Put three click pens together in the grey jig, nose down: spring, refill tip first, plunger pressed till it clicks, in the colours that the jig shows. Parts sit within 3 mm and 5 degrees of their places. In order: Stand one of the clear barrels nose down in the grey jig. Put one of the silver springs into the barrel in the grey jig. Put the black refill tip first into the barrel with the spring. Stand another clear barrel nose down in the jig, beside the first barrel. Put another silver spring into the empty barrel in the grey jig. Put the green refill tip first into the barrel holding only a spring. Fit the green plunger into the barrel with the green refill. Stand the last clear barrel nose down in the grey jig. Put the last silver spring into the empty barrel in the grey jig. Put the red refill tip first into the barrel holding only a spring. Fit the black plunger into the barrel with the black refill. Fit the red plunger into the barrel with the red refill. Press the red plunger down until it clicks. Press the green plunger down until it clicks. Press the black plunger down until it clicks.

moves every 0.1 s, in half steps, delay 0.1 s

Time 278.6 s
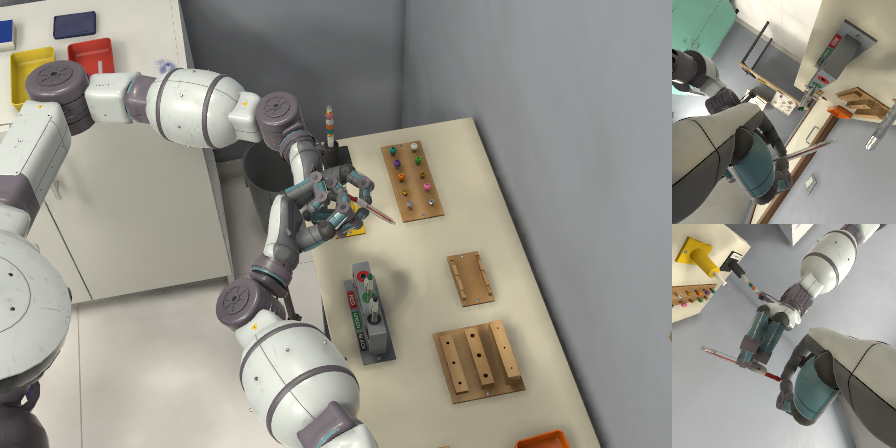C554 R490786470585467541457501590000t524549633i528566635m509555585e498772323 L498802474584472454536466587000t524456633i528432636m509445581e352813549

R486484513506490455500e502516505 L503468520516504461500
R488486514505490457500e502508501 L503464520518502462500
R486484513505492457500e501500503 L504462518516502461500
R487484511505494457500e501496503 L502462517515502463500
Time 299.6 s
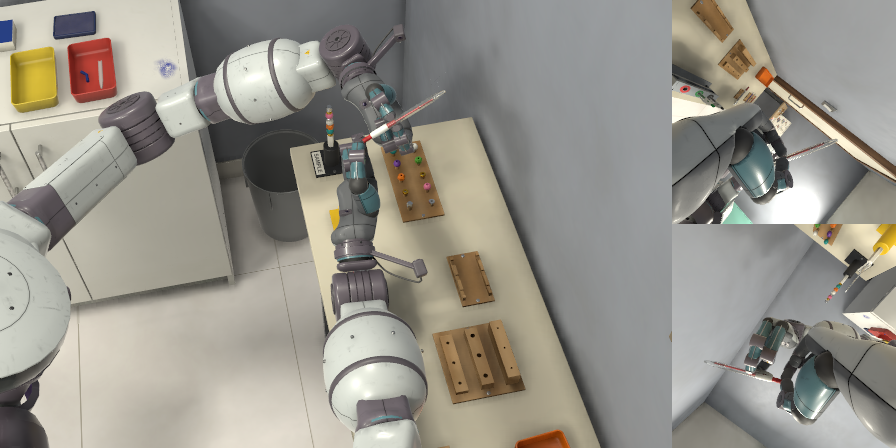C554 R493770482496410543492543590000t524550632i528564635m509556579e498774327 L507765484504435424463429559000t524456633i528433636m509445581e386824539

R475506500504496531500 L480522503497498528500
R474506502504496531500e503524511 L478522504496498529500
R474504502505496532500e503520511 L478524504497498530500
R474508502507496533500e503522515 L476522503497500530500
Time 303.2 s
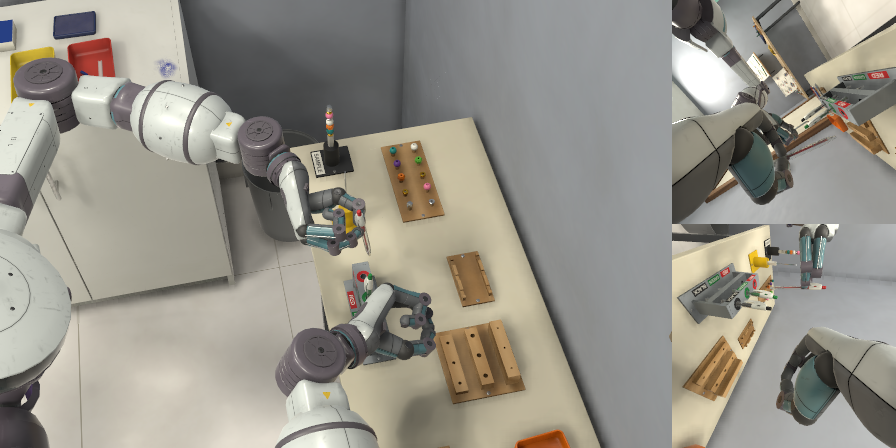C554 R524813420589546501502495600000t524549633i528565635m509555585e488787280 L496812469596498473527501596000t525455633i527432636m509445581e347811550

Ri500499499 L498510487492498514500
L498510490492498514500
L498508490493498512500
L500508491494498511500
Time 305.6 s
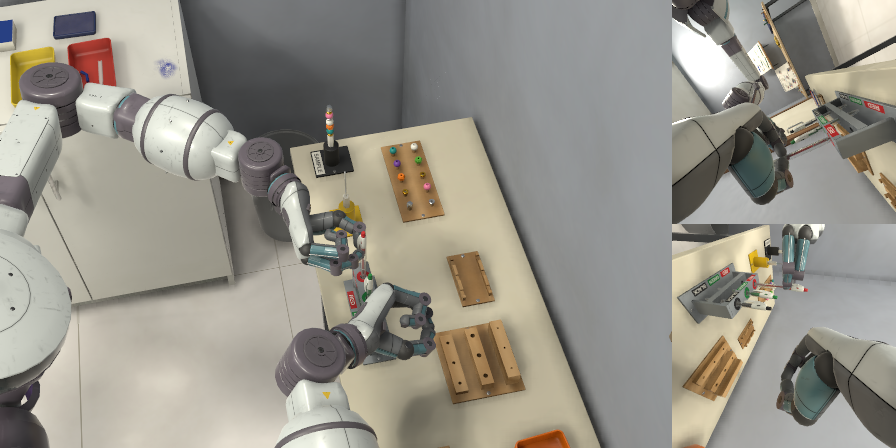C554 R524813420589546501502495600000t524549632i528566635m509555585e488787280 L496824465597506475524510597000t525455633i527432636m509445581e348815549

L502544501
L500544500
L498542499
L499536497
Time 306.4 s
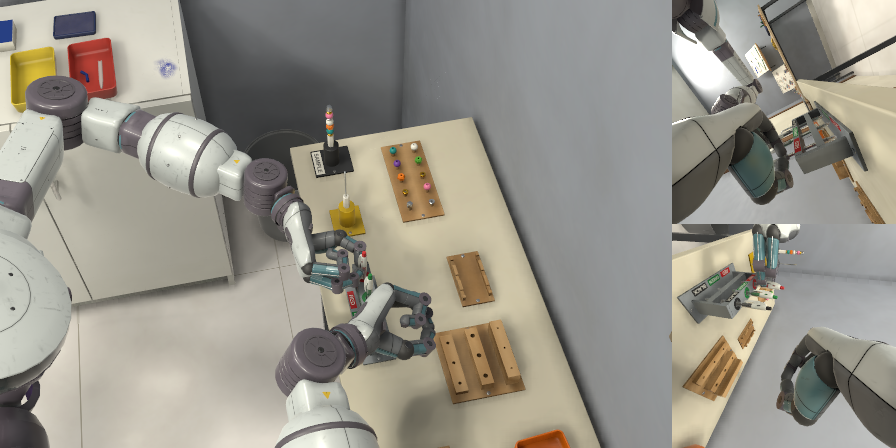C554 R524813420589546501502495600000t524549632i528566635m509555585e488787280 L497837465597506475524510597000t525455632i528433636m509445581e348821548

L500506500
hold
Lt500498500
hold
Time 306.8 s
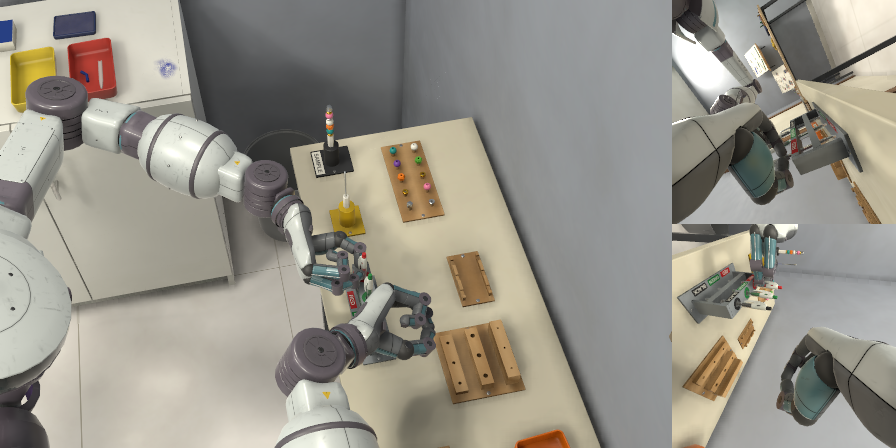C554 R524813420589546501502495600000t524549632i528566635m509555585e488787280 L497838465597506475524510597000t525456633i528433636m509445581e348822547

Li501503498
Lt500499499i500501499
Lt500500499i500499500
Lt500501500
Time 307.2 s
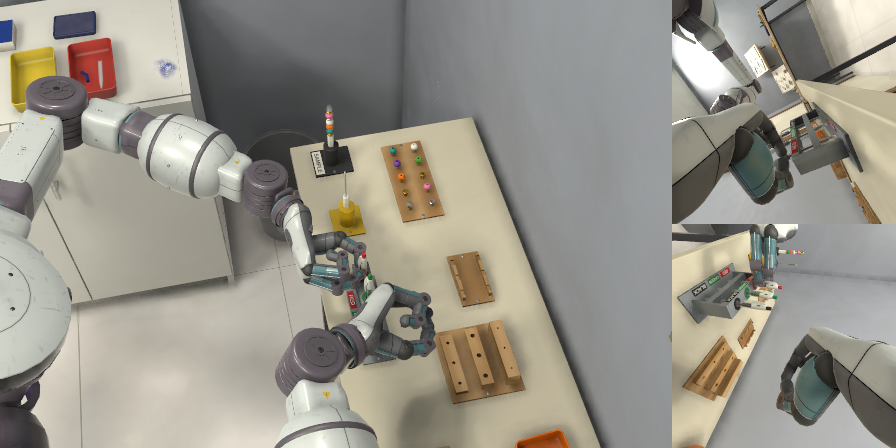C554 R524813420589546501502495600000t524549632i528566635m509555585e488787281 L497838465597506475524510597000t525456632i528432636m509445581e348821547

Lt500501500i500499500
Lt500502500i500499500
Lt500504500i499497500
Lt500507500i499491499m500501503
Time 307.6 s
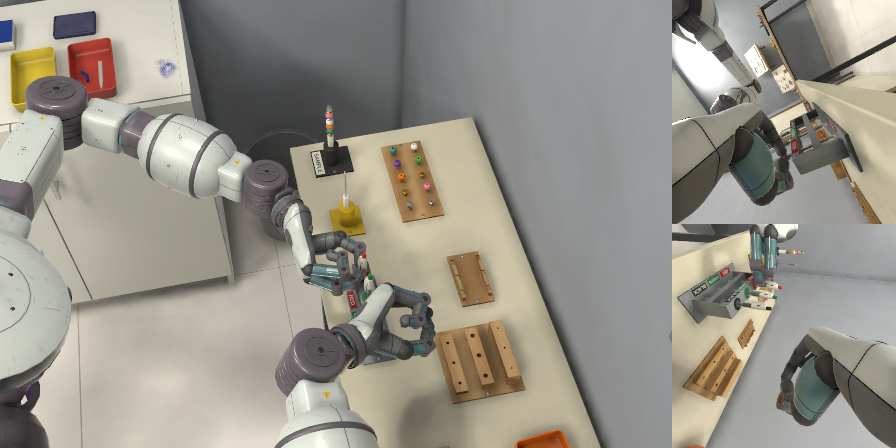C554 R524813420589546501502495600000t524549632i528566635m509555585e488787281 L497838465597506475524510597000t525458632i527430636m509445581e348821547

Lt500509501i499488499m500501507
Lt500510500i499488499m500501509
Lt500511501i498489500m500500507
Lt499510503i498490500m500500504
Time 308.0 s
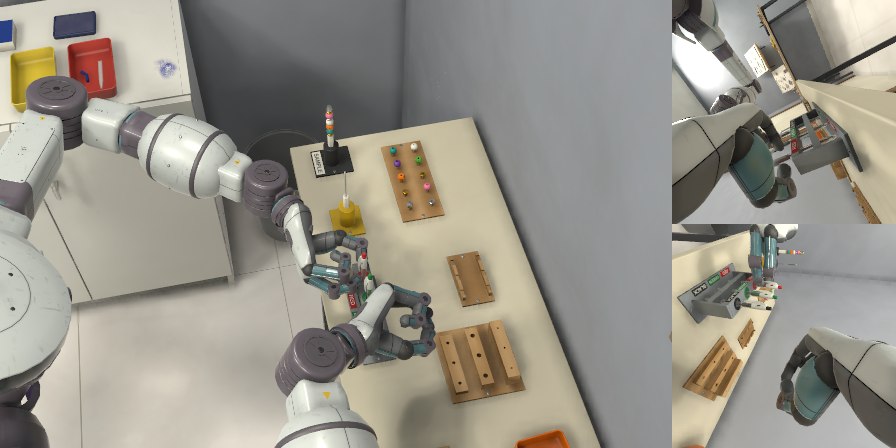C554 R524813420589546501502495600000t524549632i528566635m509555585e488787280 L497838465597506475524510597019t524470633i526416635m509446590e348821547

Lt497512510i498490504m500500502
Lt496510511i498492506m500500502
Lt498505505i499495505
hold
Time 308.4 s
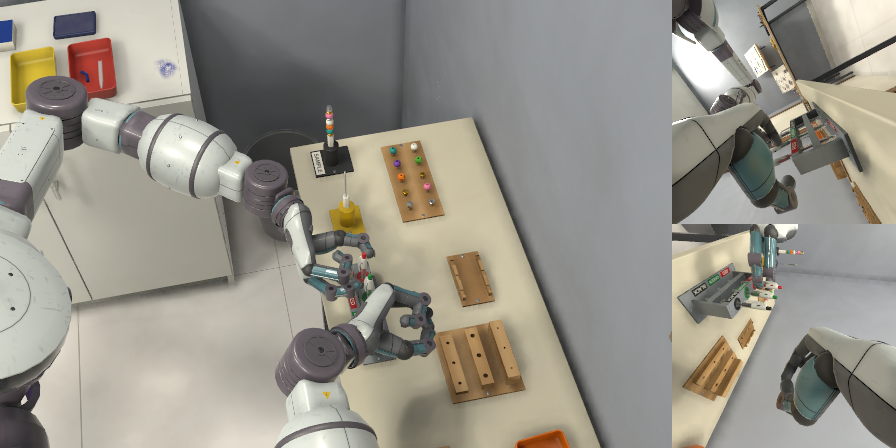C554 R524813420589546501502495600000t524549632i528566635m509555585e488787280 L497838465597506475524510597037t521482643i523404641m509446593e348821547

Lt501498497i500499501
hold
Lt502499498
Lt501500499
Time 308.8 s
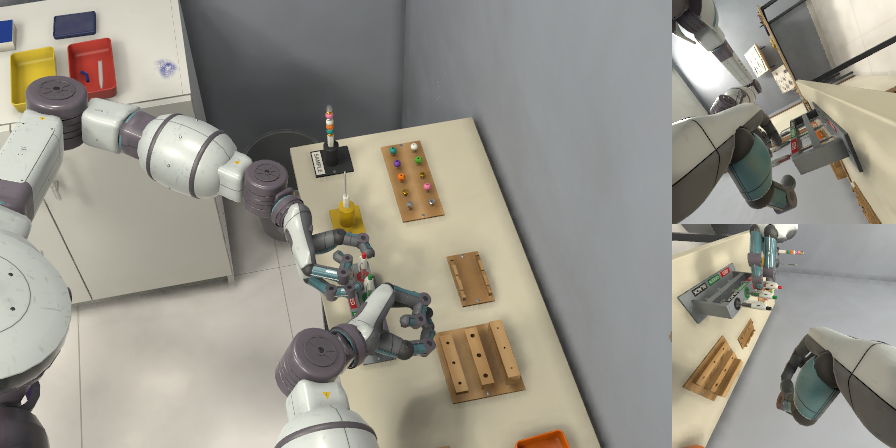C554 R524813420589546501502495600000t524549632i528566635m509555585e488787280 L497838465597506475524510597035t523480640i523403642m509446593e348821547

hold
L490498502
L477496506
L463492510
L455488512498500504500
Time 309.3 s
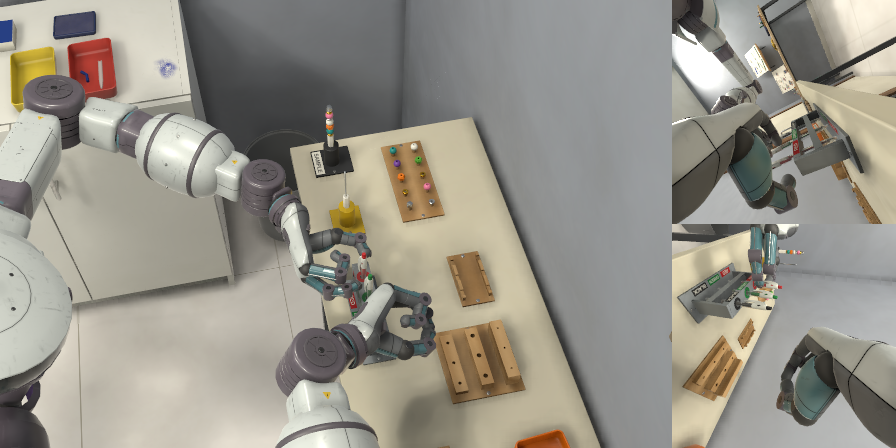C554 R524813420589546501502494600000t524549632i528566635m509555585e488787280 L494837466597506475524510597035t523480640i523403642m509446593e343820548

L460476510494498511500
L472464510490496519500
L485450508484494530500
L491440509480492537500
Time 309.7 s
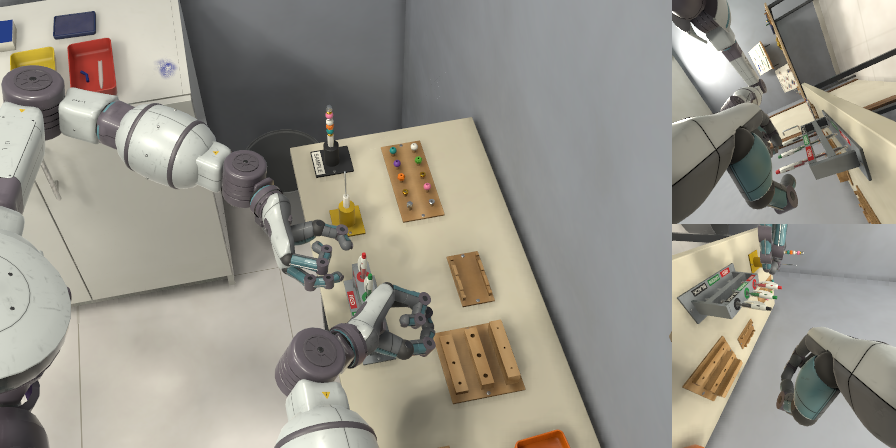C554 R524813420589546501502494600000t524549632i528566635m509555585e488787280 L486832468596514477520517596035t523480640i523403642m509446593e337812549

L494434508478490541500e493452505
L494436508480490541500e495458504
L496440507480490541500e500462504
L500444509481492540500e507466504
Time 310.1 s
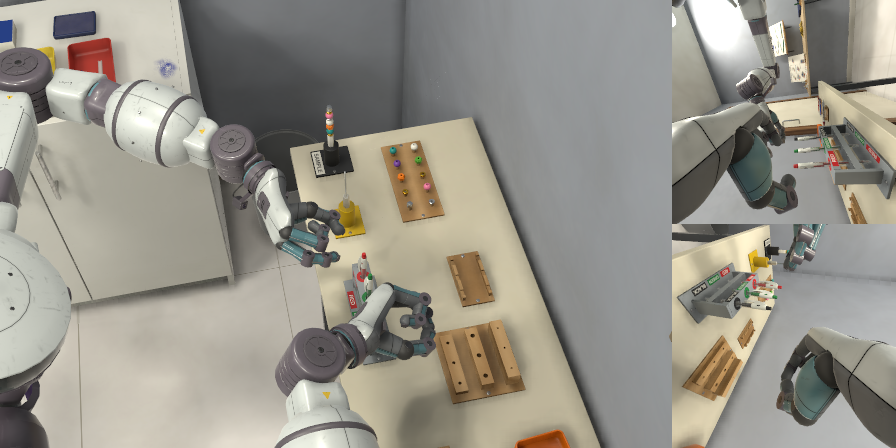C554 R524813420589546501502494600000t524549632i528566635m509555585e488787280 L485822470591535480508533594035t523480640i523403642m509446593e336804550

L502450508483492541500e514468503
L509458509485494544500e530466503
L518464509487496550500
L527470510490496553500
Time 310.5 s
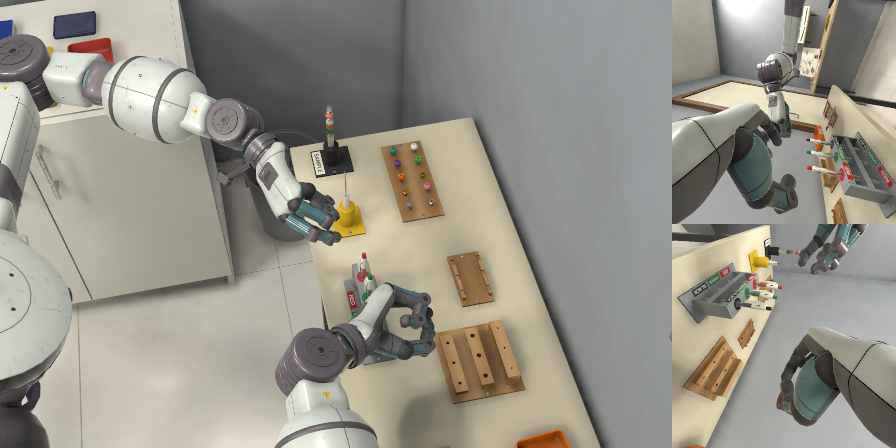C554 R524813420589546501502495600000t524549632i528566635m509555585e488787281 L485812471579557479492544589035t523480640i523403642m509446593e339797551

L534476509490498556500
L535480507493498555500
L533486506493498551500
L529490502493498546500
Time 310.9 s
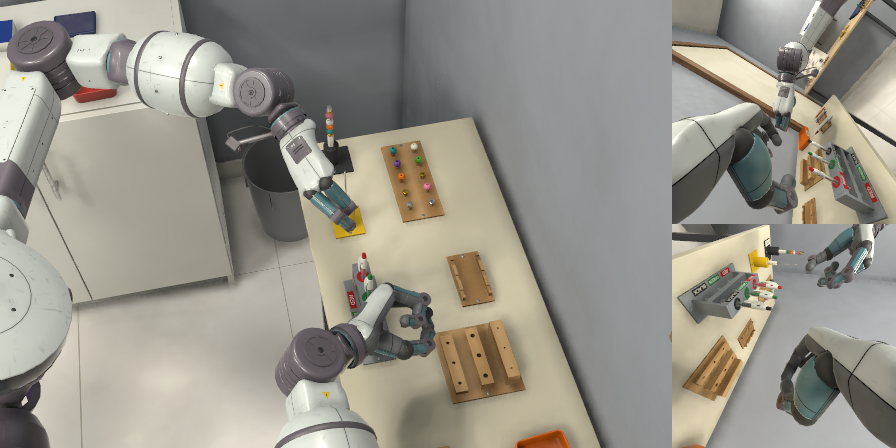C554 R524813420589546501502495600000t524549632i528566635m509555585e488787281 L490808473549583475472542586035t523480640i523403642m509446593e358788550

L523500494492496544500
L520506484492496541500
L519512478491494538500
L516512479491494534500
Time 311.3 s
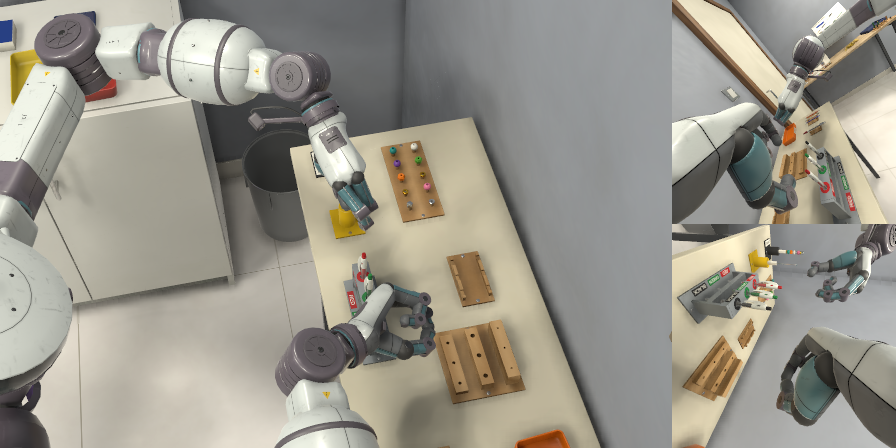C554 R524813420589546501502495600000t524549632i528566635m509555585e488787281 L494808471522593470457537583035t523480640i523403642m509446593e371784547

L510508485494494524500
L506504492495496513500
hold
L500500500499500502500
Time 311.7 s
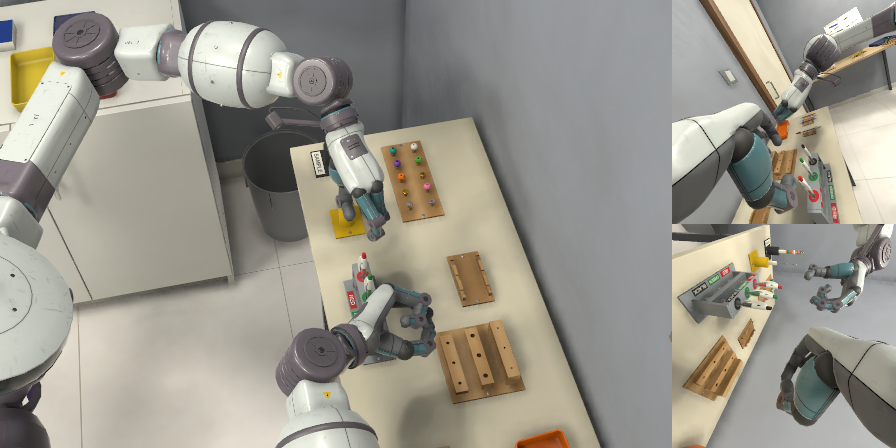C554 R524813420589546501502495600000t524549632i528566635m509555585e488787281 L495810469510594467450533580035t523480640i523403642m509446593e375783546

L500500500
hold
Lt504499501i500497501
Lt531484503i500484503m499498517
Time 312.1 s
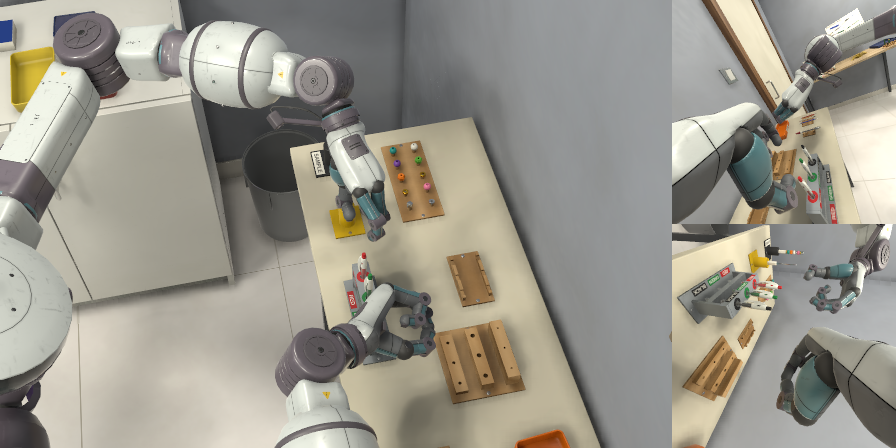C554 R524813420589546501502495600000t524549632i528566635m509555585e488787280 L495810469509594467449533580035t523480640i523403642m509446593e376783546

Lt557460494i503455501m497469552
Lt561436475i510435486m496407555
Lt534424458i510446480m499371512
Lt494429456i510472483m501399479
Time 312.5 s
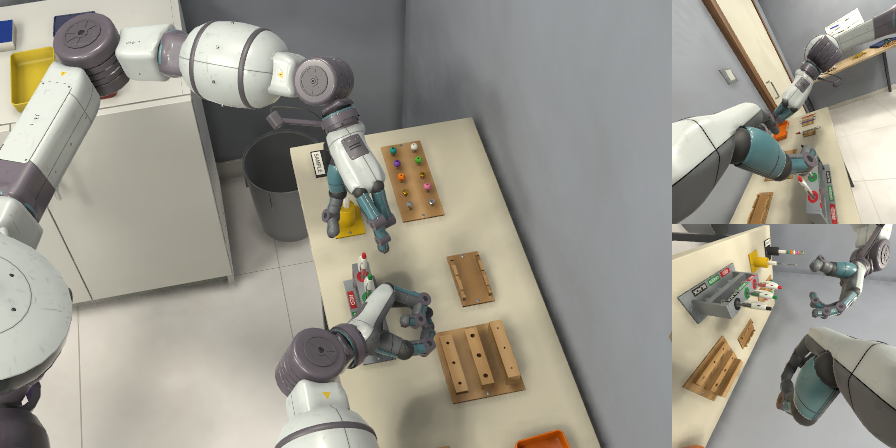C554 R524813420589546501502495600000t524549632i528566635m509555585e488787280 L495810469509594467449533580046t589431628i529345638m505385656e376783546

Lt484456470i506489490
Lt488481487i503496497m500495495
Lt494503504i494520518m499525517
Lt492523515i489562534m499583524
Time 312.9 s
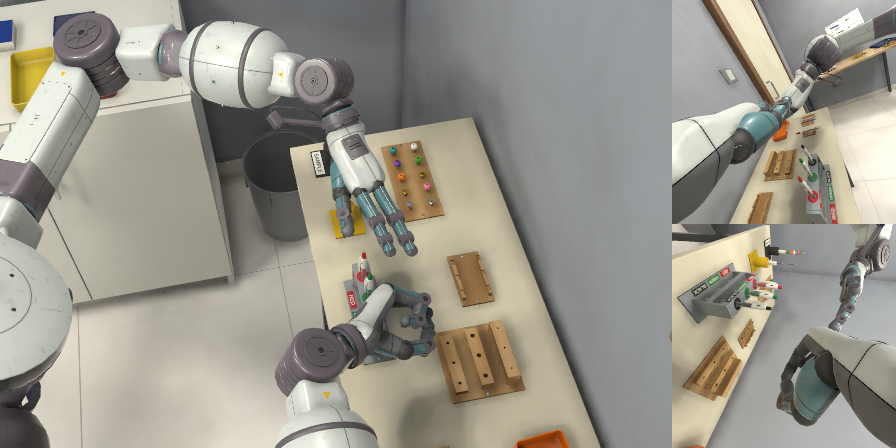C554 R524813420589546501502495600000t524549632i528566635m509555585e488787280 L495810469509594467449533580035t580375591i537327624m506313629e376783546

Lt480541517i490596529m501618485
Lt466552506i496583510m503597451
Lt463544495i500546498m500544446
Lt475529492i500515497m501511474
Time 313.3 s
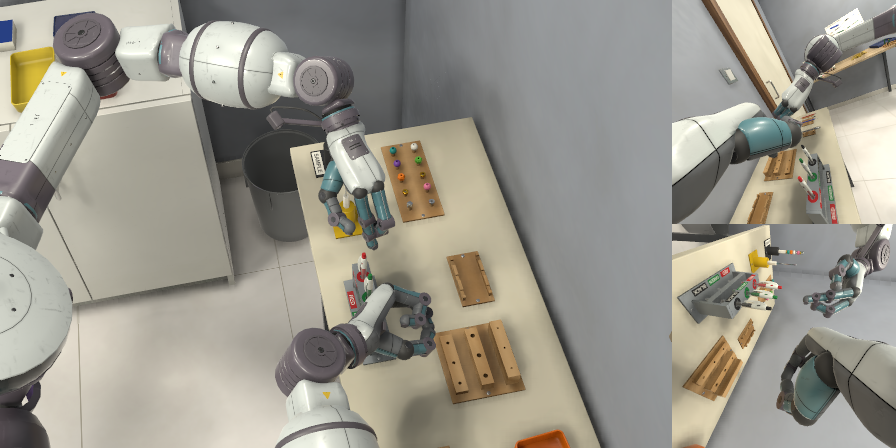C554 R524813420589546501502495600000t524549632i528566635m509555585e488787280 L495810469509594467449533580000t558413609i525419658m507434625e376783546

Lt486516496i500505499m501503491
Lt495503496i500504499m500502494
L501502498t498502499
L501508498t498501498i500503499m500500497
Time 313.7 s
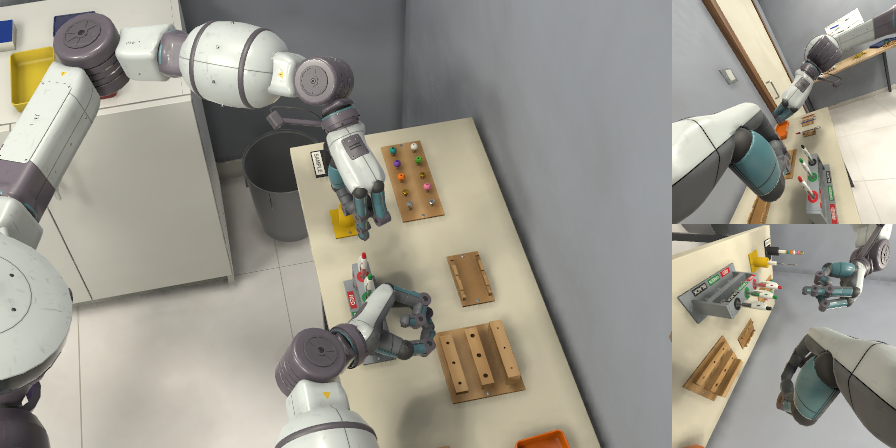C554 R524813420589546501502495600000t524549632i528566635m509555585e488787280 L495810469509594467449533580000t532444602i525434655m508446595e376783546

L500518500i501504499
L502526501i501504499
L502528501t499500499i501503499e500502500
L503524499
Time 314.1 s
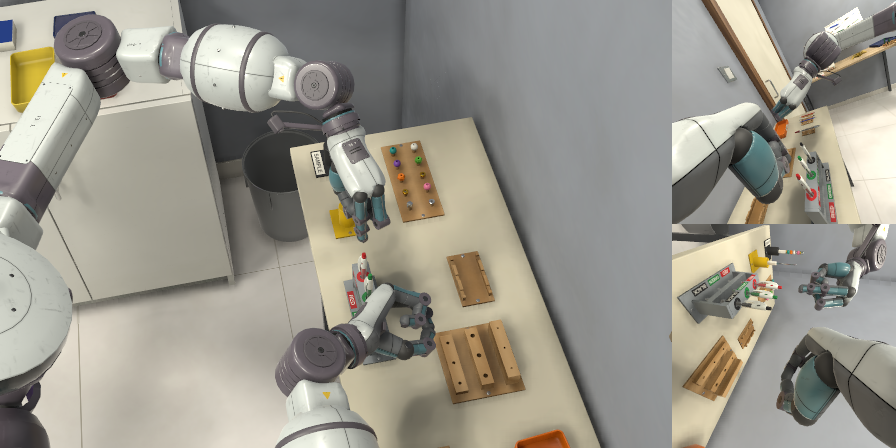C554 R524813420589546501502495600000t524549632i528566635m509555585e488787280 L496814468509594467449533580000t530445600i526438654m508446593e376784546

L501516498
L500508500
hold
hold
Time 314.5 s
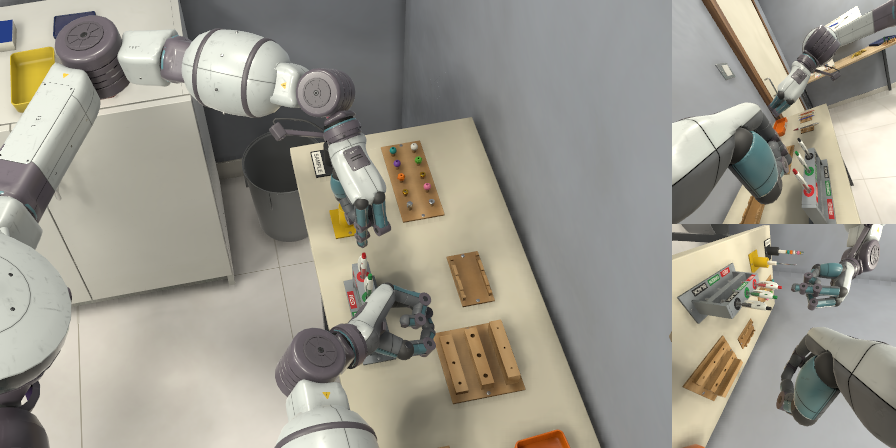C554 R524813420589546501502495600000t524549632i528566635m509555585e488787281 L496817468509594467449533580000t530445600i526440654m508446593e376784546

hold
L500508500
L500518500
L500524500
L500524500
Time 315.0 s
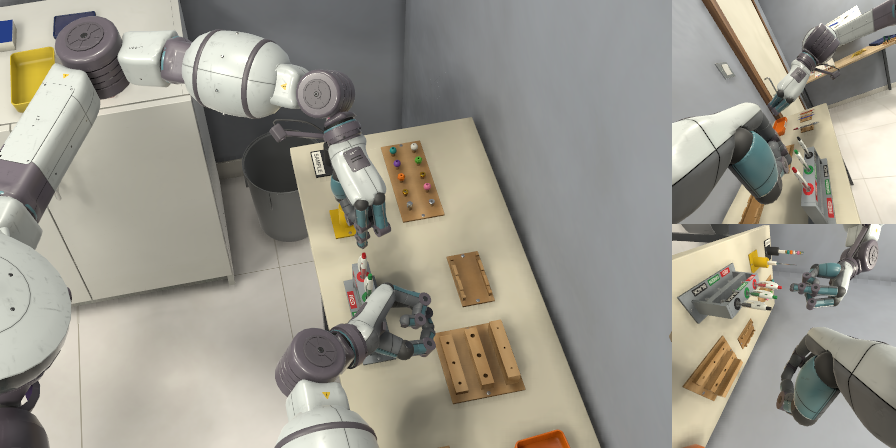C554 R524813420589546501502495600000t524549632i528566635m509555585e488787280 L496819468509594467449533580000t530445600i526440654m508446593e376786546

L500520500
L500516500
L498510499
L496508500
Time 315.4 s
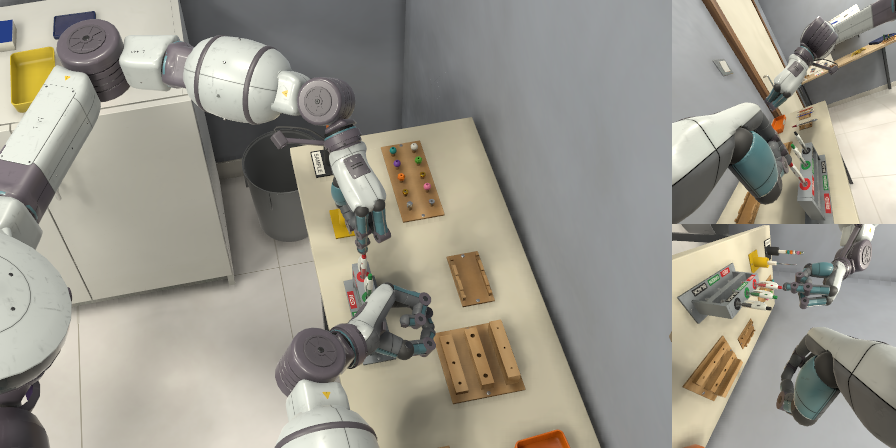C554 R524813420589546501502495600000t524549632i528566635m509555585e488787280 L496822468509594467449533580000t530445600i526440654m508446593e376787546

L496510500i499500500
L496516500
L497522501
L499528502i500503499
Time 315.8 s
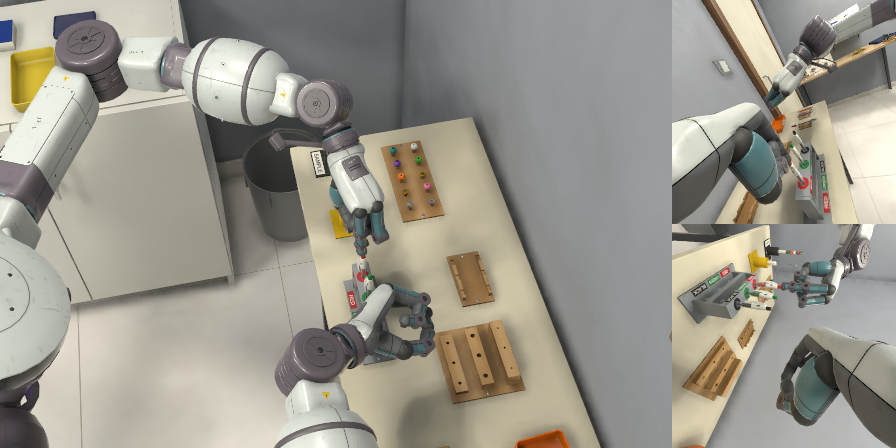C554 R524813420589546501502494600000t524549632i528566635m509555585e488787280 L495823468509594466449534579000t530445600i526439654m508446593e375787547

R502502501 L502528501
hold
hold
Li501505498
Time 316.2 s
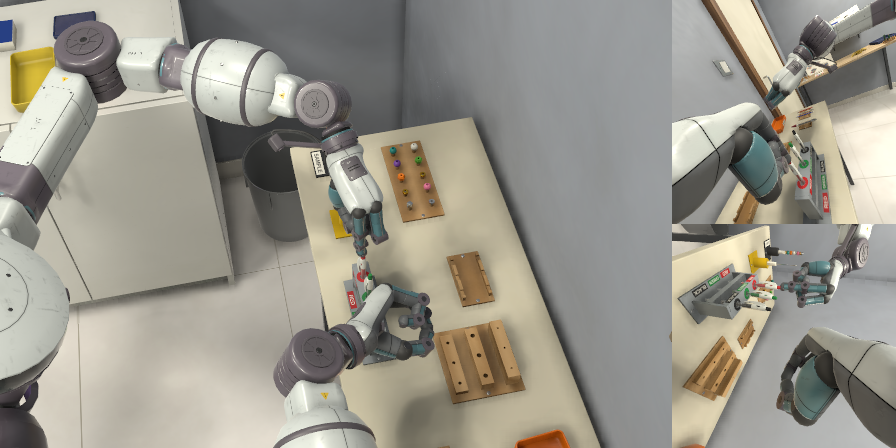C554 R524813420589546501502494600000t524549632i528566635m509555585e488787280 L495823468510593466449534579000t530445600i525438654m508446593e375788547

hold
Li501505498
Li500503499
Li500502499
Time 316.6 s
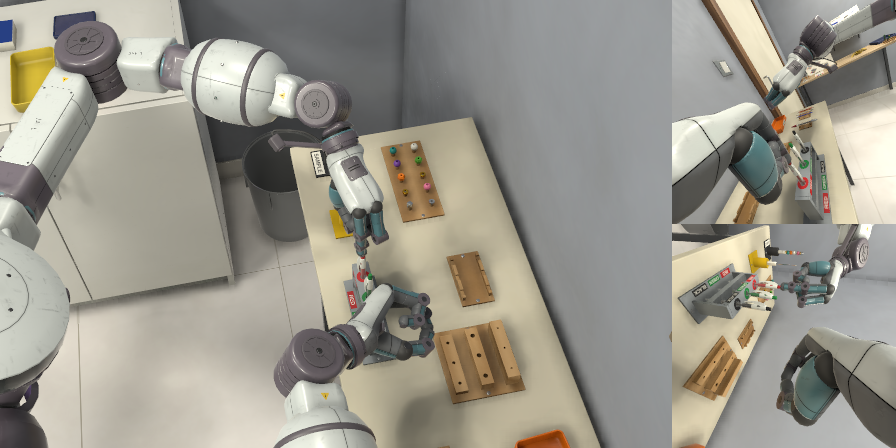C554 R524813419589546501502494600000t524549632i528566635m509555585e488787280 L495823468510593466449534579000t530445600i525438654m508446593e375788547

L500524500i500503499
L500514500
L500500500i500502499
L502482496i501504498
L504470488i501507497
L507472474i500502500
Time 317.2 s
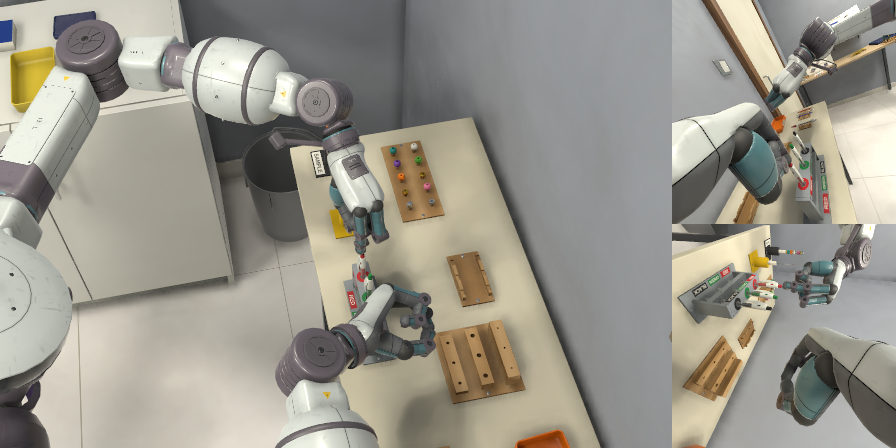C554 R524813420589546501502495600000t524549632i528566635m509555585e488787280 L495821468509594466449533579000t530445600i526442653m508446593e375787547

L512488461i500498501
L517498452
L515504456
L508514472i500499500
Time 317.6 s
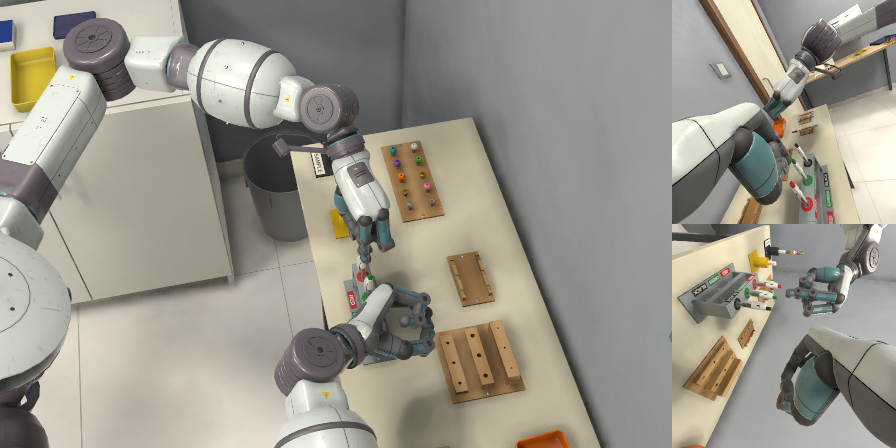C554 R524813420589546501502495600000t524549632i528566635m509555585e488787280 L498819459509594467449533580000t529446600i526441653m508446593e381785545

L502520488
L499520497
L498514499
L497510501
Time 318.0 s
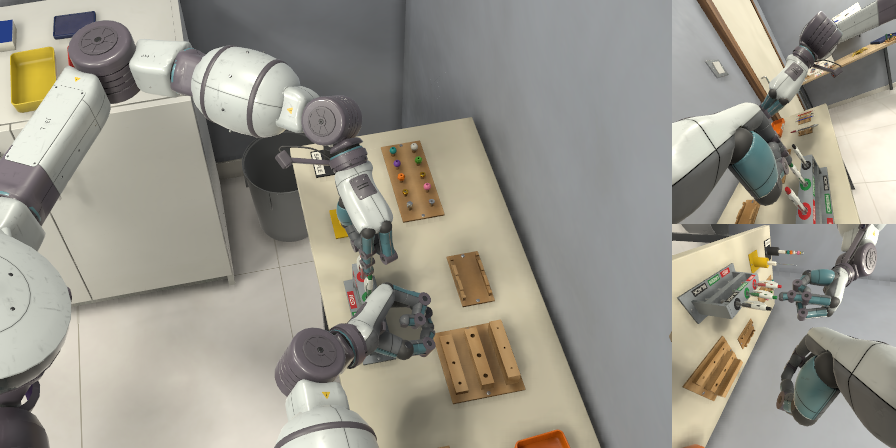C554 R524813420589546501502495600000t524549632i528566635m509555585e488787280 L498822457509594467449533580000t529446600i526441653m508446593e381786545

L496508500
L494510499
L496516500i499498501e495498502
L497524501
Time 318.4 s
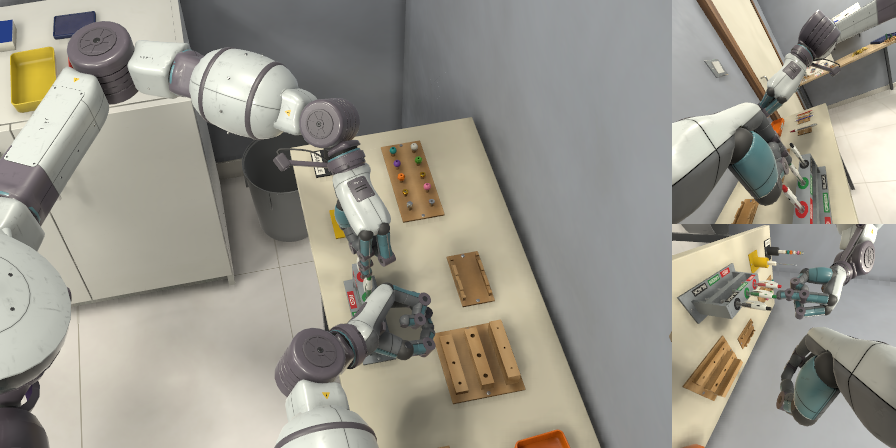C554 R524813420589546501502494600000t524549632i528566635m509555585e488787280 L497823457509594466449534579000t529446600i526440654m508446593e380786545

L500528500
Li500501500
L502526501i500502499
Li500504499
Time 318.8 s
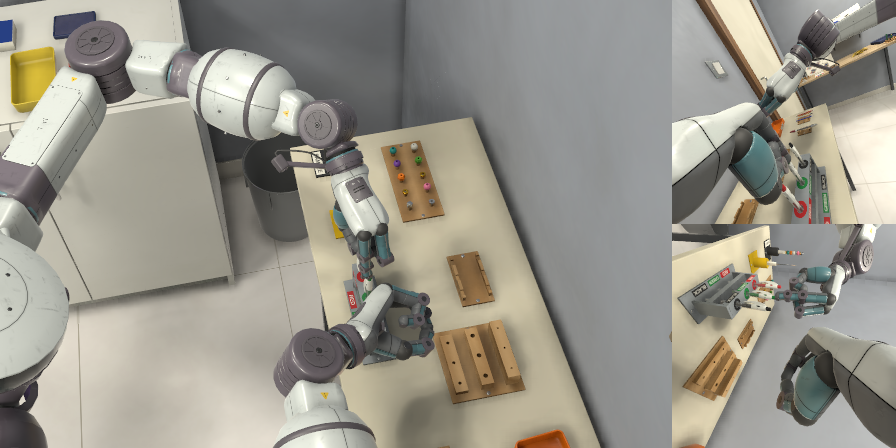C554 R524813420589546501502494600000t524549632i528566635m509555585e488787280 L497823457510593466450534579000t529445600i525436655m508446593e380786545

Li500503499
Li500504499
L505518503
L508502506i501504499
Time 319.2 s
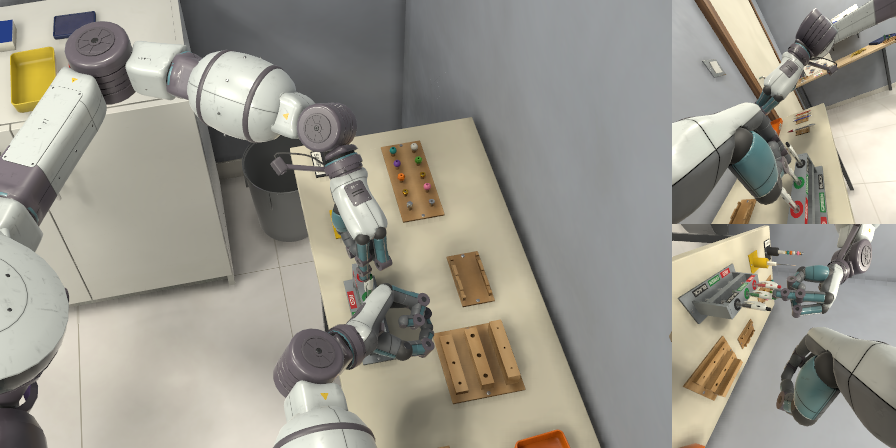C554 R523813419589546501502494600000t524549632i528566635m509555585e488787280 L496825456509594466450534580000t529445600i526440654m508446593e380787545

L510484507i500503499
L509466505
L509460496
L508474477i500499500
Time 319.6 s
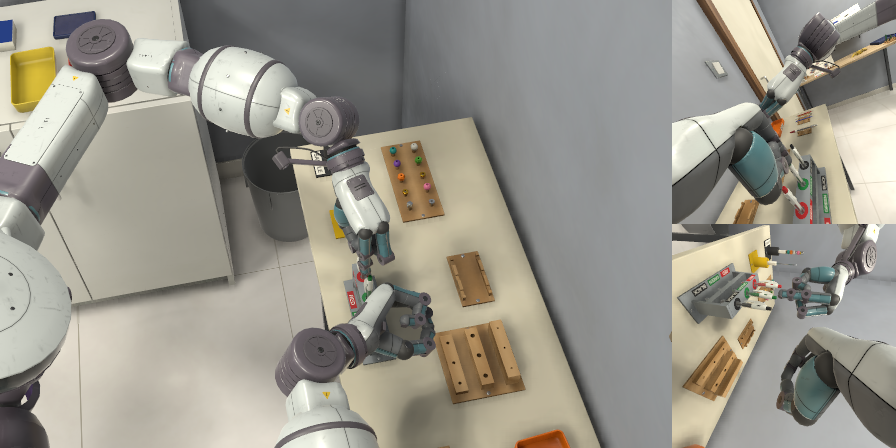C554 R524813420589546501502495600000t524549632i528566635m509555585e488787280 L497821457509594466449533580000t529446600i526441653m508446593e380785545

L511488463
L514496453
L513504455i500499500
L508514468
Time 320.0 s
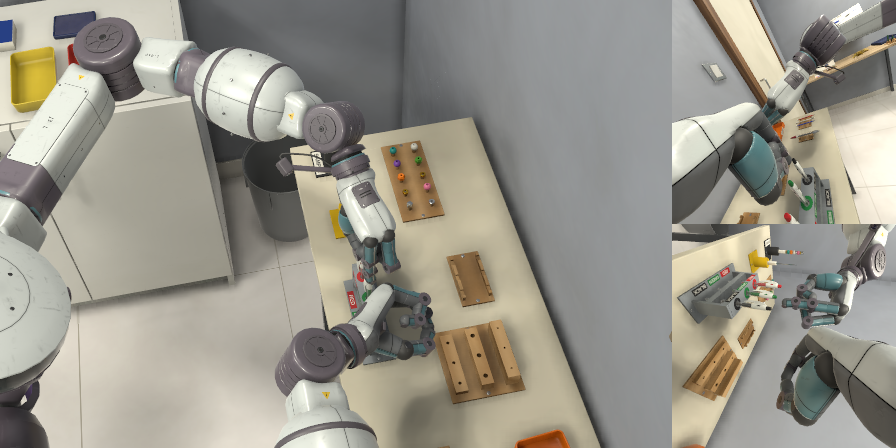C554 R524813420589546501502495600000t524549632i528566635m509555585e488787280 L500819448509594467449533580000t529446600i526441653m508446593e386783543

L503520486
L500520496
L498514499
L497510501
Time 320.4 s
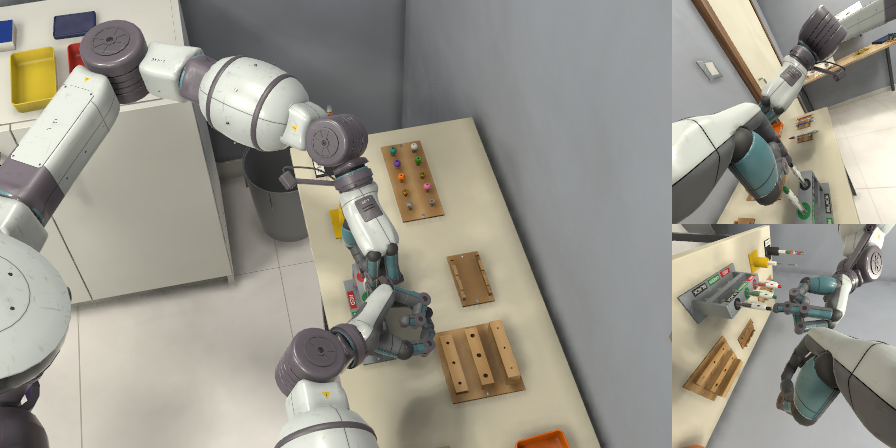C554 R524813420589546501502495600000t524549632i528566635m509555585e488787280 L500822446509594467449533580000t529446600i526441653m508446593e388784542

L496508500
L496512500
L497518501i499498501
L499524502
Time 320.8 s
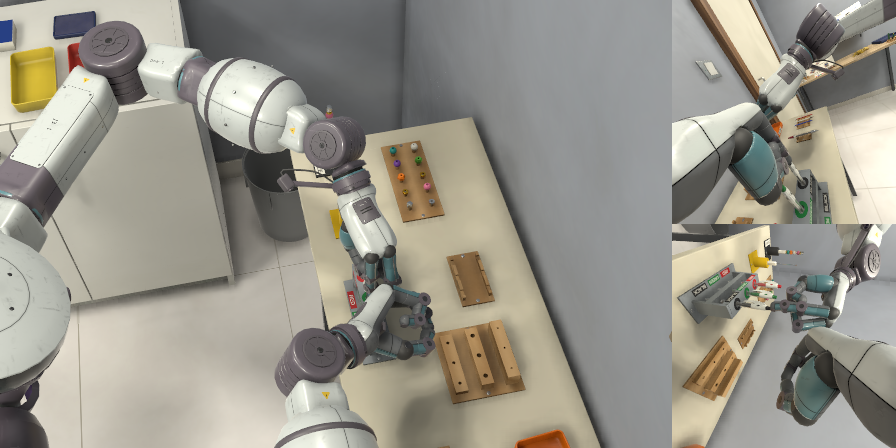C554 R524813420589546501502494600000t524549632i528566635m509555585e488787280 L500823446509594466449534579000t529446600i526440654m508446593e387785543

L500528500
Li500501500
L502526501i500503499
Li501504499
hold
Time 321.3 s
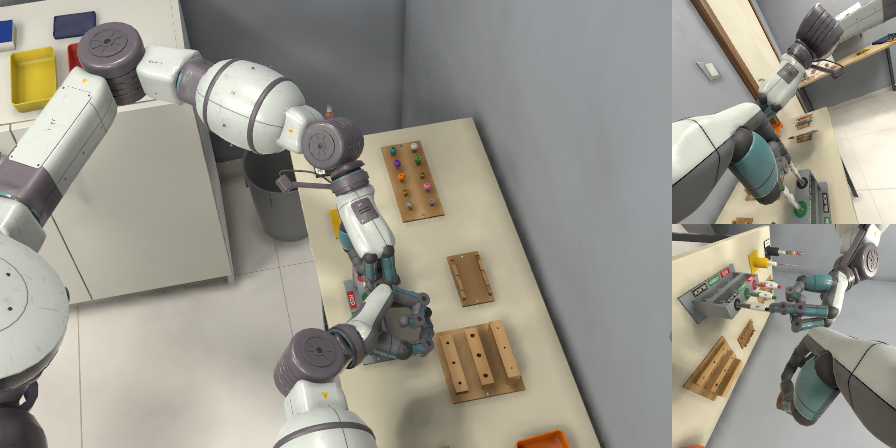C554 R524813420589546501502494600000t524549632i528566635m509555585e488787280 L499823446510593466450534579000t529445600i525436655m508446593e386785543

L502522501i501505498
L502512501i501506498
L502494501
L502468501i500503499
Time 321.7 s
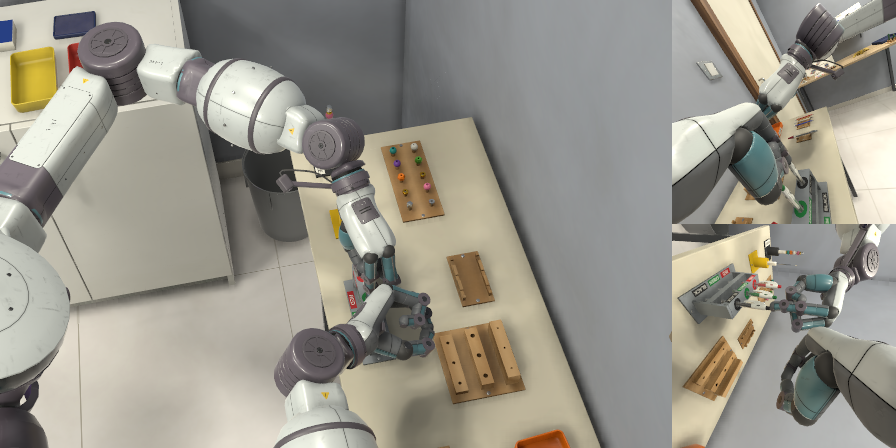C554 R524813420589546501502494600000t524549632i528566635m509555585e488787280 L499823446510594466449534579000t529446600i526440654m508446593e386785543

L500444504i500502499e499466497
L497434514i499500500
L491442529i500499500
L491450547
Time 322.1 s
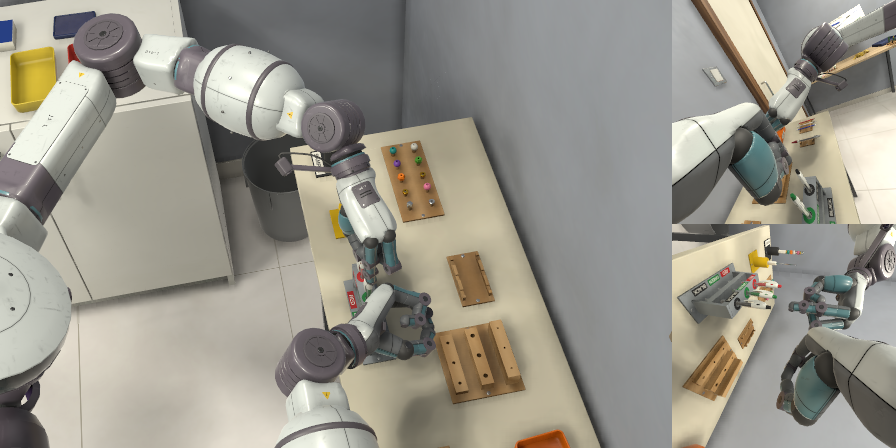C554 R524813420589546501502494600000t524549632i528566635m509555585e488787280 L499811449509594467449533580000t529446600i526441653m508446593e385780543

L487450566
L485446578i500499501
L484444580
L485450574i500499500
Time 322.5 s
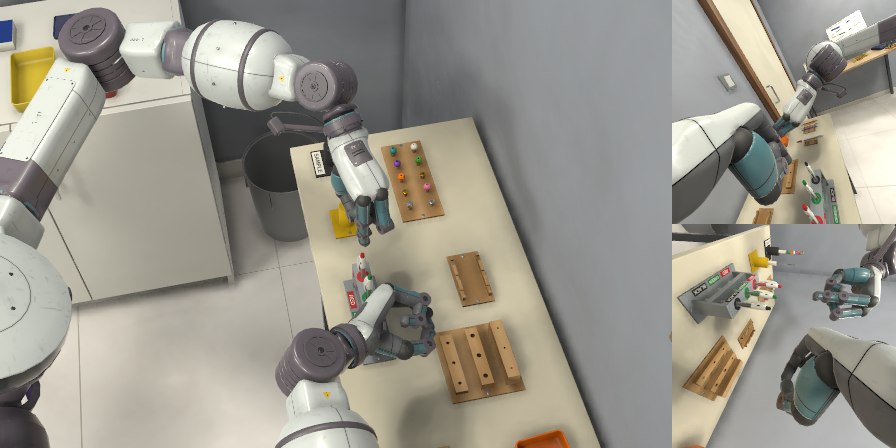C554 R524813420589546501502494600000t524549632i528566635m509555585e488787280 L496801464509594467449533579000t529446600i526440654m508446593e378778545

L489460558
L493474539i500502500
L495486522
L498494508
